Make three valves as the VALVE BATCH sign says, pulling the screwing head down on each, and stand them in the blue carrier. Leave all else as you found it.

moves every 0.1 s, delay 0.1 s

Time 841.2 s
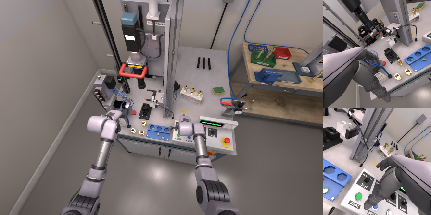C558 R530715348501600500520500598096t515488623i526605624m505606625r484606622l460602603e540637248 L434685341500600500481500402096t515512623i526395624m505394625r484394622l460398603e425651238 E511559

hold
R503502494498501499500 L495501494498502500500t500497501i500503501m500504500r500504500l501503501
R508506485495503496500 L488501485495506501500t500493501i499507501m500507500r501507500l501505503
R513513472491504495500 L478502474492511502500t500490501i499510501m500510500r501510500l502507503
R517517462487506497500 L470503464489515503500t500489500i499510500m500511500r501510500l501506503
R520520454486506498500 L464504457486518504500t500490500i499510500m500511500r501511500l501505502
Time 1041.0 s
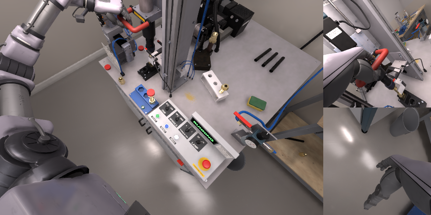C568 R551761145472572436551568553096t515488623i526606624m505606625r484606622l460602603e511644144 L459602392537592510408538490000t518450620i522439623m505462619r488453560l472460551e380584318 E540568

hold
hold
hold
L499520499
hold
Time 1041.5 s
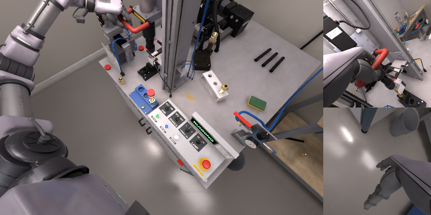C568 R551761145472572436551568553096t515488623i526606624m505606625r484606622l460602603e511644144 L459602392537592510408538490000t518450620i522439623m505462619r488453560l472460551e380584317 E540568

hold
hold
L499519498
L499520498
hold
hold
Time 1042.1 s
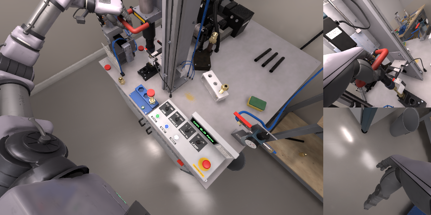C568 R551761145472572436551568553096t515488623i526606624m505606625r484606622l460602603e511644144 L458603392537592510408538490000t518450620i522439623m505461619r488453560l472460551e380584317 E540568

L500514499
L500515499
L499510498
L499503498
L500490498
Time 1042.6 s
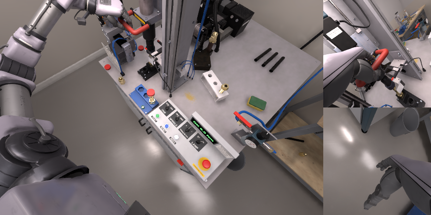C568 R551761145472572436551568553096t515488623i526606624m505606625r484606622l460602603e511644144 L458605392537592509408538489000t518450620i522439623m505461619r488453560l472460551e380585317 E540568

L500475499
L500460499
L500448499r500501499
L500443500
L500444499
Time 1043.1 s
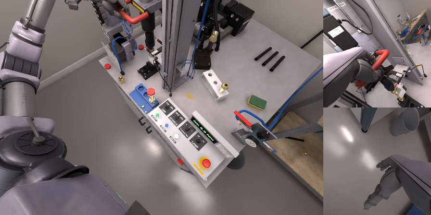C568 R551761144472571436551568553096t515488623i526606624m505606625r484606622l460602603e510643144 L459591392539592506409539487000t518450620i522439623m505461619r488454559l472460551e384585321 E540568

L498440499r500502499
L498447499
L498459499
L499473499r500501499
L499482499
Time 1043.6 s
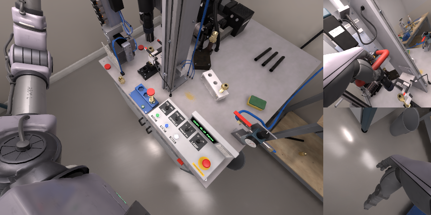C568 R551761144472571436551568553096t515488623i526606624m505606625r484606622l460602603e511644144 L458570392539592506409540487000t518449620i522438623m505460620r488455558l472460551e394584328 E540568

hold
Lr500501499
hold
Lt502477486
L501502499t501489494i500504499m500503498
L501503500t500501500i500501500m500501500r500500501
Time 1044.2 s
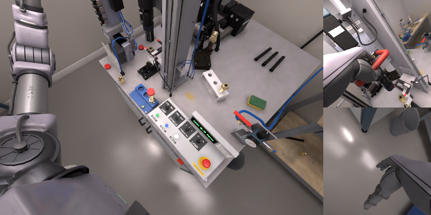C568 R551761144472571436551568553096t515488623i526606624m505606625r484606622l460602603e511644144 L459568392540592506409540487000t518449620i522438623m505461619r488456556l472460551e397583329 E540568

Li500499500m500499500
Lt500501500m500499500
Li500499500m500498500
Lt499501500i500499500m500498500
L499499499t498508501i501494500m500492501r500500502l500500501
L496493499t497519503i501487501m500480504r500503504l500501504
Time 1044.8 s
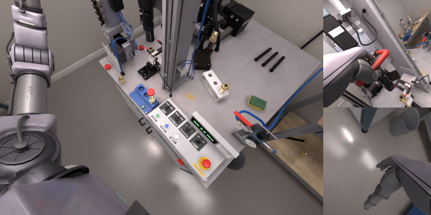C568 R551761144472571436551568553096t515488623i526606624m505606625r484606622l460602603e511644144 L459568392540592507409540487000t519451620i522436623m505459620r488456556l472460551e396583328 E540568

L494488499t497526504i502480502m500473504r500503508l501503505
L494486499t498523503i502483502m500477504l501502506
L494486499i501492501m500485502r500501505l500501505
L494486500i500499500r500501503
L496485496500501499500i500503500
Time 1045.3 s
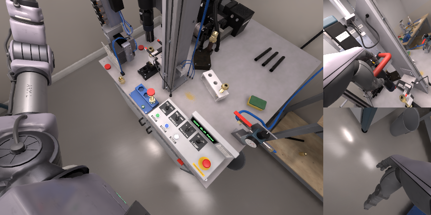C568 R551761144472571436551568553096t515488623i526606624m505606625r484606622l460602603e511644144 L456562391540592506409540487042t515478624i524414626m505429624r489459564l473463557e397581330 E540568

L501486489499503496500i500503500l500500501
L510489478499507494500i500503500
L520494467500511491500i500503500
L528503461502512495500i500503500
L532516458506510503500i500503500
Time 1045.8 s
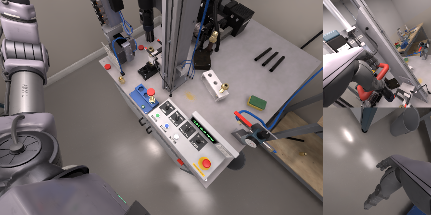C568 R551761144472571436551568553096t515488623i526606624m505606625r484606622l460602603e511644144 L460556383548588502412548496043t515480624i524418625m505426625r489460566l473462559e393579328 E540568

L534530460511507512500i500503500
L533543463515504521500i500503500
L531550469515500523500i500503500
L530554472514497521500i500503500
L526554474511495516500i500503500
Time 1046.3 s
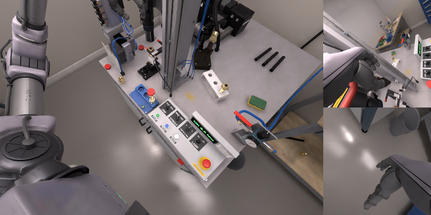C568 R550761144472571436551568553096t515488623i526606624m505606625r484606622l460602603e511644144 L476574363524596516403522513041t515480624i523423625m505426625r489460566l473462559e393587326 E540568

L525556475509495512500
L524556476505495507500
L524556477503495502500
L524556477500496499500
L524557477498497497500
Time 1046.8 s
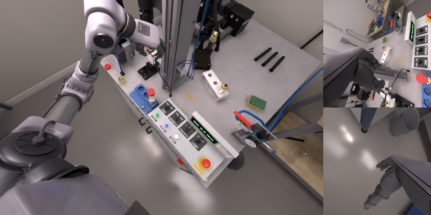C568 R551761144472571436551568553096t515488623i526606624m505606625r484606622l460602603e511644144 L488604351505595531400503505040t515480624i523426625m505426625r489460566l473462559e416620318 E540568

L523555478496497495500
L523555478495497494500
L523556478494498495500
L523556478493498495500
L524555479491498496500
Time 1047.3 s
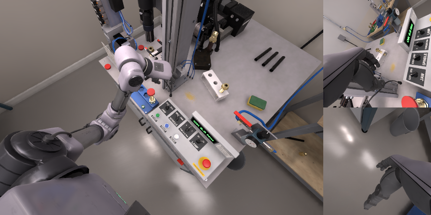C568 R551761144472571436551568553096t515488623i526606624m505606625r484606622l460602603e511644145 L501634338512597523401513499040t515480624i523426625m505426625r489460566l473462559e436646285 E540568

L523554480490498498500
L522550482490499499500
L519545484491499500500
L514537488493499501500
L509528493496499501500
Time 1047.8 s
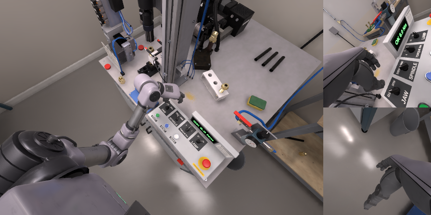C568 R551761144472571436551568553096t515488623i526606624m505606625r484606622l460602603e511644145 L514662327515599506401515493040t515480624i523426625m505426625r489460566l473462559e446651262 E540568

L505518496
L502508498499500500500
hold
hold
hold
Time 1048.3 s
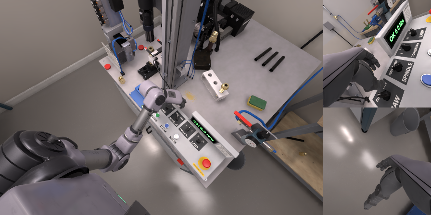C568 R551761144472571436551568553096t515488623i526606624m505606625r484606622l460602603e511644144 L516671324514599501401514492040t515480624i523426625m505426625r489460566l473462559e447651258 E540568

hold
L500499501
hold
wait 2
L499504499
L498509498
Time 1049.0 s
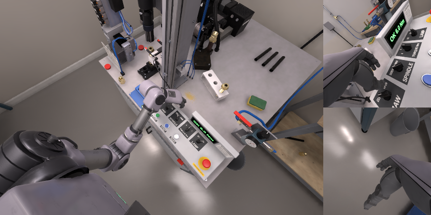C568 R551761144472571436551568553096t515488623i526606624m505606625r484606622l460602603e511644144 L516671325514599501401514492040t515480624i523426625m505426625r489460566l473462559e447651259 E540568

L498512499500499501500
L498512499
L495508498500500500500
L489504496
L486501497
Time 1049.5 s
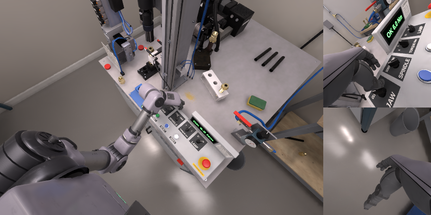C568 R551761144472571436551568553096t515488623i526606624m505606625r484606622l460602603e511644144 L514675324514599501401514491036t515477623i523426625m505426625r489460566l473462559e445652257 E540568

L485501498t499507502
L487502501t499509502
L490501504t498509502
L493500507
L495499507t498505500
